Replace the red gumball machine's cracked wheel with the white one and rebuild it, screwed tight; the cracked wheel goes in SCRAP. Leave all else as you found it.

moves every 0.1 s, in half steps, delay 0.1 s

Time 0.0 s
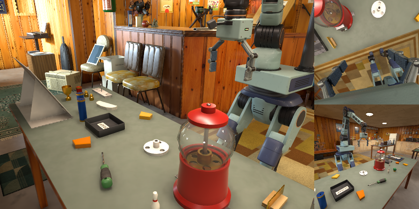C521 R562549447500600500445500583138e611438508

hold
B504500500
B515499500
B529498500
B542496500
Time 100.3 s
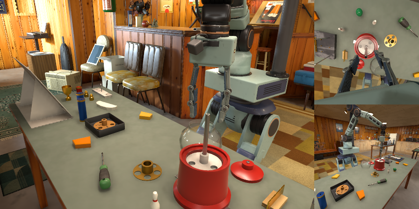C521 R533553391500600499408500540058e558447467

R439468537
R424502547
R420534548
R425560545
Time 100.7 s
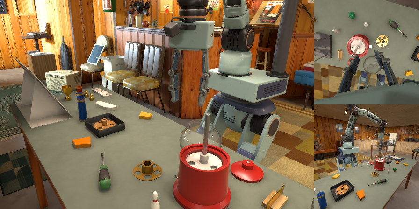C521 R518552400500600500408500540058e554446472

R434580540
R439588537
R439592537
R443590534
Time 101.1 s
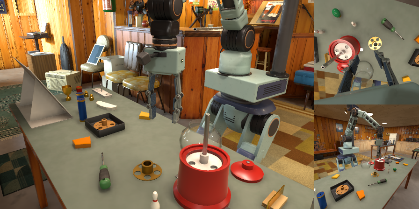C521 R504571408500600500408500540058e544452469

R449592532
R459596525
R474596517
R487584507
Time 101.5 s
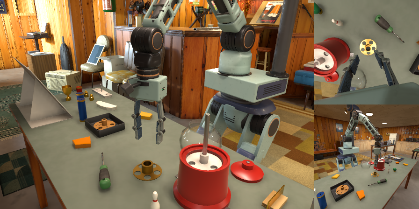C521 R495592414501600500408501540058e533462465

R497560503
R500534500e485518491
R500512500e492508500
R500502500
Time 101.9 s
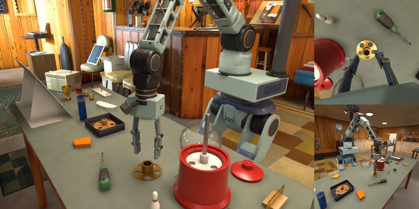C521 R494601414500600500408500540058e530467463

hold
hold
hold
R500516500
R498532501
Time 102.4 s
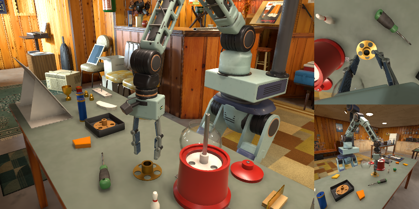C521 R494601414500600500409500540058e530468463

R498544501
R499546498
R499540498
R499526498
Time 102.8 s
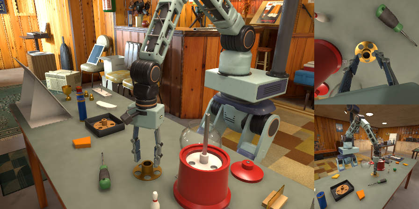C521 R494611414500600500409500541058e527474459

R500512500
hold
R500500500
hold
R500500500500500500460
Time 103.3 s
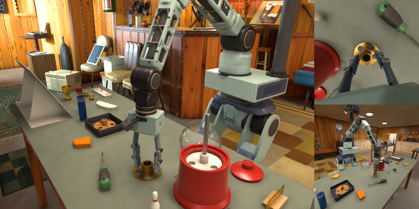C521 R494613414500600500409500540058e526475459

R500500500500500500460
R500500500500500500460
R500500500500500500460
R500500500500500500462
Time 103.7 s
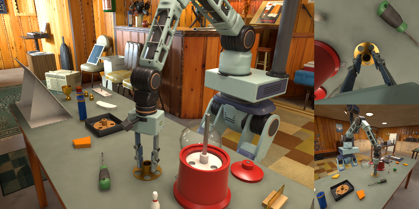C521 R494613414500600500409500540037e526475459

hold
R500498500
R500484500
R500466500
